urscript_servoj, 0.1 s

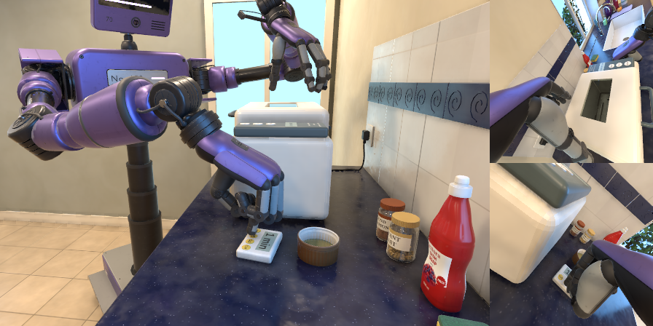R joints 75 9 -51 53 61 -69 -13, 1013 -62 43, 0 0 -100, 71 71 0, 0, tips 37 77 141, 31 81 217, 11 77 130, -17 70 115, -39 68 105. L joints 102 52 -66 112 74 -97 55, 734 346 359, 0 0 -100, -100 0 0, 168, tips 26 19 216, 37 -182 218, 7 -183 219, -22 -184 213, -49 -181 180. Torso joints 457. Camera 1503 -453 371, -77 58 -26, 61 80 -1
servoj([1.3112, 0.1625, -0.8951, 0.9316, 1.0670, -1.2001, -0.2225]) # right
rq_move(255) # right
set_thumb([0.037, 0.077, 0.141]) # right
set_index([0.031, 0.081, 0.217]) # right
set_middle([0.011, 0.077, 0.130]) # right
set_ring([-0.017, 0.070, 0.115]) # right
set_little([-0.039, 0.068, 0.105]) # right
servoj([1.7851, 0.9048, -1.1514, 1.9463, 1.2986, -1.7010, 0.9596]) # left
rq_move(0) # left
set_thumb([0.026, 0.019, 0.216]) # left
set_index([0.037, -0.182, 0.218]) # left
set_middle([0.007, -0.183, 0.219]) # left
set_ring([-0.022, -0.184, 0.213]) # left
set_little([-0.049, -0.181, 0.180]) # left
set_torso([0.457])

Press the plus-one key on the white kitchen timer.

servoj([1.3312, 0.1633, -0.8880, 0.9381, 1.0701, -1.2260, -0.2148]) # right
set_thumb([0.037, 0.077, 0.140]) # right
set_index([0.030, 0.085, 0.218]) # right
set_ring([-0.017, 0.071, 0.116]) # right
set_little([-0.039, 0.067, 0.105]) # right
servoj([1.7861, 0.9052, -1.1507, 1.9473, 1.2998, -1.7020, 0.9601]) # left
